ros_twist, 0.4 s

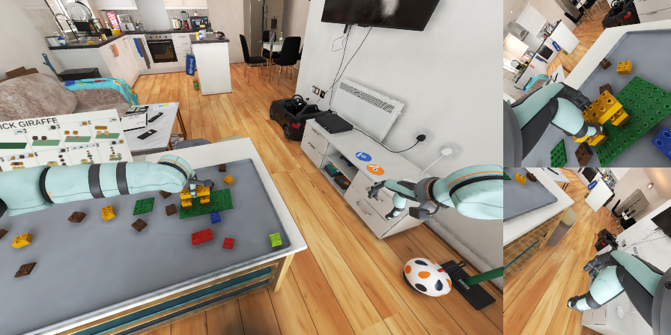R 459 -360 157, 0 1 -100, 100 10 0, 55, tips 13 6 105, 18 73 106, 3 74 105. L 567 193 94, -1 1 -100, -98 -22 0, 30, tips 13 -17 105, 18 -60 106, 3 -60 105. Base. Head 0 31. Camera 190 -7 552, 73 0 -68, 0 -100 0

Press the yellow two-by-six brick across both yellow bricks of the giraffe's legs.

right_twist: {linear: {x: 0.000, y: 0.001, z: 0.000}, angular: {x: -0.01, y: 0.00, z: 0.00}}
right_gripper: {position: 0.055}
right_thumb: {thumb_x: 0.000, thumb_y: 0.000, thumb_z: 0.000}
right_index: {index_x: 0.000, index_y: 0.000, index_z: 0.000}
right_middle: {middle_x: 0.000, middle_y: 0.000, middle_z: 0.000}
left_twist: {linear: {x: 0.000, y: 0.001, z: 0.000}, angular: {x: -0.01, y: 0.00, z: 0.00}}
left_gripper: {position: 0.028}
left_thumb: {thumb_x: 0.000, thumb_y: 0.000, thumb_z: 0.000}
left_index: {index_x: 0.000, index_y: 0.000, index_z: 0.000}
left_middle: {middle_x: 0.000, middle_y: 0.000, middle_z: 0.000}
cmd_vel: {linear: {x: -0.001, y: 0.002}, angular: {z: 0.000}}
head: {pan: 0.00, tilt: 0.00}
